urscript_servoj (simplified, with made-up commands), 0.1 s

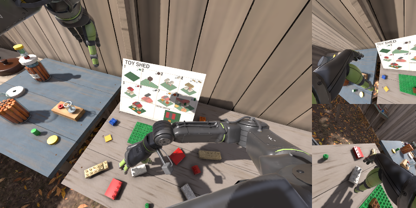R joints 40 34 -76 120 57 -59 -16, 275 8 62, 0 1 -100, -4 100 1, 90, tips 15 -6 125, 24 99 126, 6 99 125, -10 40 66, -22 39 60. L joints 104 24 -74 94 -111 97 -114, 528 56 431, 0 0 -100, -100 0 0, 96, tips 15 12 123, 21 -106 124, 4 -106 125, -13 -107 122, -28 -104 102. Torso joints 429. Base. Camera 97 -20 654, 62 -17 -77, -26 -96 0
right: servoj([0.7059, 0.5988, -1.3249, 2.0983, 0.9999, -1.0297, -0.2815])
right: rq_move(16)
right: set_thumb([0.015, -0.006, 0.125])
right: set_index([0.024, 0.099, 0.126])
right: set_middle([0.006, 0.099, 0.125])
right: set_ring([-0.010, 0.040, 0.066])
right: set_little([-0.022, 0.039, 0.060])
left: servoj([1.8103, 0.4142, -1.2964, 1.6346, -1.9370, 1.6905, -1.9952])
left: rq_move(0)
left: set_thumb([0.015, 0.012, 0.123])
left: set_index([0.021, -0.106, 0.124])
left: set_middle([0.004, -0.106, 0.125])
left: set_ring([-0.013, -0.107, 0.122])
left: set_little([-0.028, -0.104, 0.102])
set_torso([0.429])
set_base([0.000, 0.000, 0.0000])

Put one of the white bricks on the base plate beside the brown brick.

right: servoj([0.7079, 0.5930, -1.3320, 2.1005, 1.0079, -1.0342, -0.2942])
right: rq_move(15)
right: set_thumb([0.015, -0.006, 0.124])
right: set_little([-0.021, 0.039, 0.060])
set_base([0.000, 0.000, -0.0001])
